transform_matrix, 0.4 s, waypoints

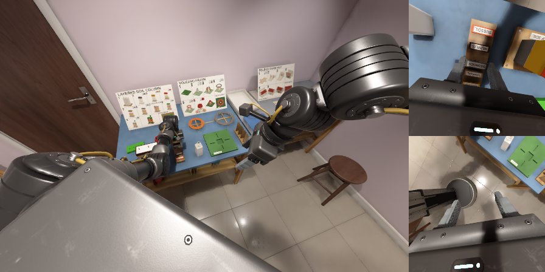R 373 35 482, -3 33 -94, 100 8 0, 74. L 517 458 74, -13 -13 -98, -70 71 0, 48. Base. Head 28 50. Camera 119 36 840, 57 30 -77, 47 -88 0
right matrix: -0.077 0.997 -0.030 0.373 0.941 0.082 0.329 0.035 0.330 -0.003 -0.944 0.482; gripper: 0.074
left matrix: -0.703 -0.699 -0.129 0.517 -0.687 0.715 -0.130 0.458 0.183 -0.003 -0.983 0.074; gripper: 0.048
base: 0.000 0.000 0.000
head: 0.487 0.871

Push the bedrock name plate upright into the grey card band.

right matrix: -0.077 0.997 -0.029 0.373 0.941 0.082 0.329 0.035 0.330 -0.002 -0.944 0.482
left matrix: -0.846 -0.494 0.202 0.464 -0.480 0.870 0.117 0.417 -0.233 0.002 -0.973 0.089; gripper: 0.047
